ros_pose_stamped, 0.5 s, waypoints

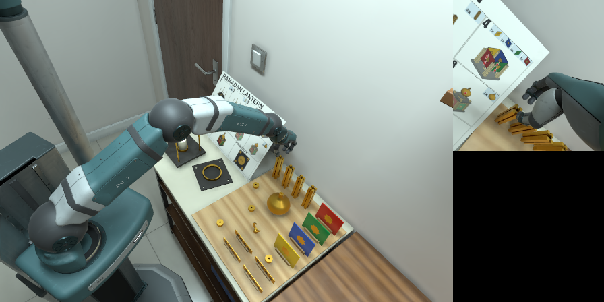R 363 663 164, 0 0 -100, 44 90 0, 28, tips 15 26 123, 24 69 125, 6 69 125. Base. Camera 516 -81 943, -32 60 -73, 87 50 3
pose: {position: {x: 0.3633, y: 0.6634, z: 0.1645}, orientation: {x: -0.224, y: -0.975, z: 0.000, w: 0.001}}
gripper: {position: 0.0281}
thumb: {thumb_x: 0.0154, thumb_y: 0.0258, thumb_z: 0.1235}
index: {index_x: 0.0236, index_y: 0.0690, index_z: 0.1252}
middle: {middle_x: 0.0060, middle_y: 0.0687, middle_z: 0.1246}
base: {forward: 0.0000, left: 0.0000, turn_left: 0.000}

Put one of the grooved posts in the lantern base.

pose: {position: {x: 0.3631, y: 0.6635, z: 0.1495}, orientation: {x: -0.236, y: -0.972, z: -0.002, w: 0.000}}
gripper: {position: 0.0309}
thumb: {thumb_x: 0.0154, thumb_y: 0.0241, thumb_z: 0.1244}
index: {index_x: 0.0239, index_y: 0.0691, index_z: 0.1248}
middle: {middle_x: 0.0060, middle_y: 0.0703, middle_z: 0.1255}
base: {forward: 0.0009, left: 0.0000, turn_left: 0.001}
